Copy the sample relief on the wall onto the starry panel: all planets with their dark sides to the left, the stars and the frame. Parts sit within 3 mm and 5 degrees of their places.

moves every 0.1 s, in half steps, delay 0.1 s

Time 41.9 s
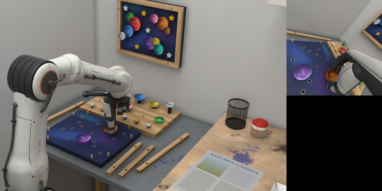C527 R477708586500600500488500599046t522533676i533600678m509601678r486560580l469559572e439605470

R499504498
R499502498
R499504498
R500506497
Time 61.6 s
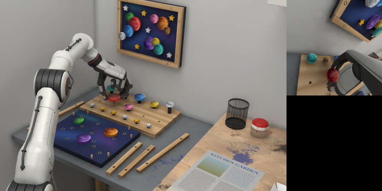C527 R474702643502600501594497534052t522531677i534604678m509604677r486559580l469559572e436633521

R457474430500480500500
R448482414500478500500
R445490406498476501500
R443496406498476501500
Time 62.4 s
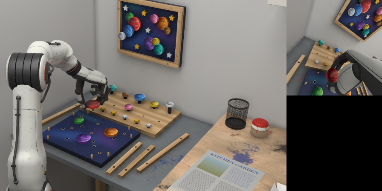C527 R453698611503600503579496562052t522531677i534604678m509604677r486561580l469559572e431609484

R468530444497482502500
R481532467497488502500
R493528483498492501500
R498516494
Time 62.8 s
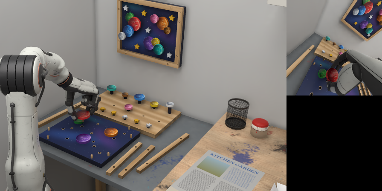C527 R445704599502600503570496571052t522531677i534604678m509604677r486561580l469559572e431606473

hold
hold
hold
hold
R500500497
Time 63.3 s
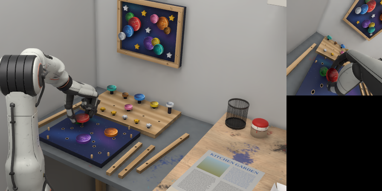C527 R445706598502600502569497573052t522531677i534604678m509604677r486561580l469559572e431606473

R498502494
R498504494
R500504497
R502504499
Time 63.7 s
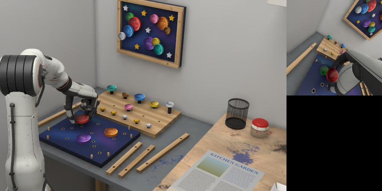C527 R445707598502600502569497573052t522531677i534604678m509604677r486561580l469559572e431606473

R500504497
R500504497
R500504497
R502504499
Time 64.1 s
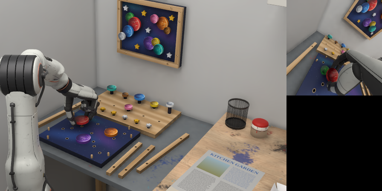C527 R445708598502600502569497573052t522531677i534604678m509604677r486561580l469559572e430606473

R502504499
R502506499
R500506497
R500508497
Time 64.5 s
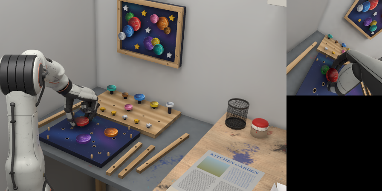C527 R445710598502600502569497573052t522531677i534604678m509604677r486561580l469559572e430606474

R500508497
hold
hold
hold
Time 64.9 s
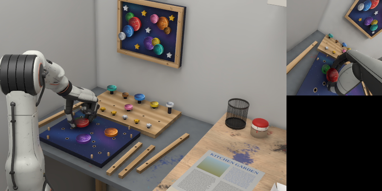C527 R445711598502600502569497573052t522531677i534604678m509604677r486561580l469559572e430606474

R502500499t500508499i500496500m500496500
Rt500502500i500499500m500499500
Rt500499500i500501500m500501500
Rt500499500i500502500m500501500
Rt500498500i500502500m500502500
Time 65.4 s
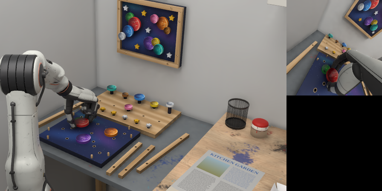C527 R445711598502600502569497573055t521529677i534605678m509606678r486561580l469559572e430606474

Rt500498500i500503500m500503500
Rt500494500i500504500m500505500r500499502l500499502
Rt500495500m500503500r500498506l501496504
Rt500497500m500501500r500498504l501497507
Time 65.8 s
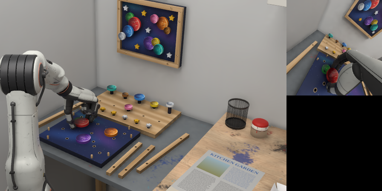C527 R445711598502600502569497573063t521525677i534609678m509610678r486560581l469558573e430606475

Rr500498509l501499504
R500496497l500500503
R500490497r500499506l500500502
R502484499r500500503l500500502
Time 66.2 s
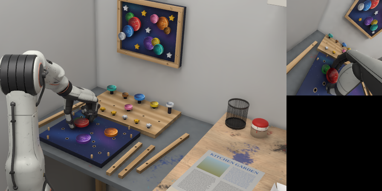C527 R445711598502600502569497573065t521523677i534610678m509610678r486557591l469556579e430606474

R502478499r500500502l501500502
R500472497r500500502l501500502
R500466497498500501500l501500503
R502462499
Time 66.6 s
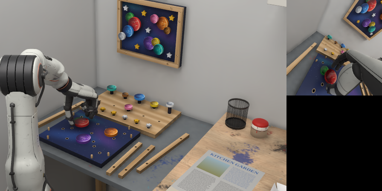C527 R445706598502600502569497573065t521523677i534610678m509610678r486557594l470556582e431606473

R503466500498500504500l500500502
R502474499498500504500
R502492499
R502504499498500501500
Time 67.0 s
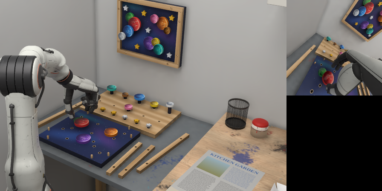C527 R445700598500600501569499573065t521523677i534610678m509610678r486557594l470556584e431605471

R502506499
hold
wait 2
Rt500494501i498508502m499490496
Rt500481502i494521502m498469479
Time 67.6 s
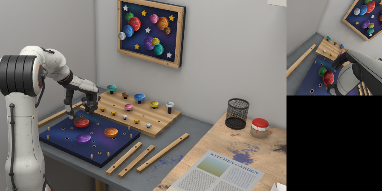C527 R445701598500600500569500573065t521523677i534610678m509610678r486557594l470556584e431605472

Rt500473500i492527500m499455451
Rt500470497i492528496m501467440
Rt500479497i493518496m502486454
Rm501497483
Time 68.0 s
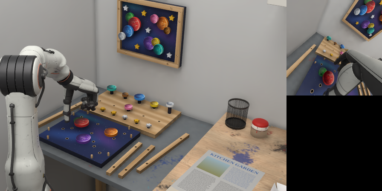C527 R445701598500600500569500573091t521491677i524644678m508563619r486557594l470556584e431605472

Rm500499493
hold
Rt500507501i500496501
Rt500513502i500491502
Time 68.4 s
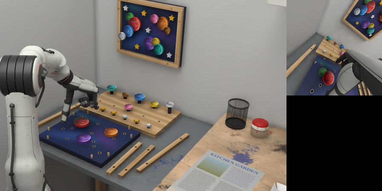C527 R445701598500600500569500573099t521484675i521649676m509561607r486557594l470556584e431605472

Rt500514501i500489501
hold
Rt500504500i500495500
Ri500496500
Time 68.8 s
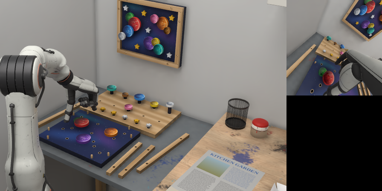C527 R445701598500600500569500573078t521499678i521636678m509561606r486557594l470556584e431605472

Rt500494499i500494500
Rt500498500i500499500
R504498499t500504500i500498500r500500499
R515496507t501500500i500498500
